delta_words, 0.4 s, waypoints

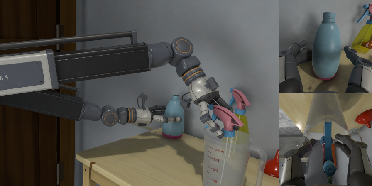R 236 244 732, 49 75 -45, 66 1 75, 51, tips 0 -35 145, 12 33 146, -12 33 146. L 143 320 1103, 97 0 25, 25 -1 -97, 99, tips 0 59 146, 12 -57 146, -12 -57 146. Camera 404, 1 21 98, 100 -6 0

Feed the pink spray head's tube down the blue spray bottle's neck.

R right 2 up 2 near 2 tipaway 0 close 8t500505500i500496500m500496500 L near 1 tipaway 0 close 9t500495500i500505500m500505500
